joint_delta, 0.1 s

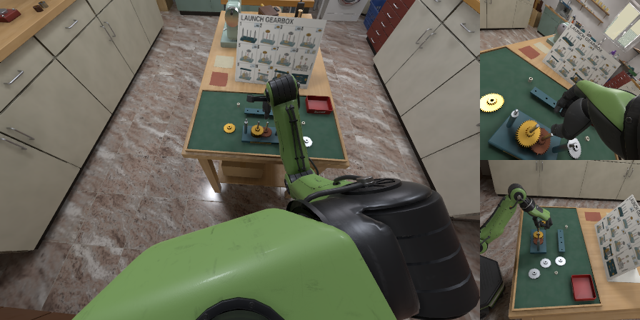R joints 20 14 119 -105 22, 524 -253 147, 0 -1 -100, 92 -38 1, 23, tips 15 28 125, 24 66 126, 6 66 126, -10 40 66. Torso joints 685. Base. Camera 110 -18 639, 43 -13 -89, -29 -96 0

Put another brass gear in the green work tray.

R490460524495445500t500500500m500500500r500500500 B500500500
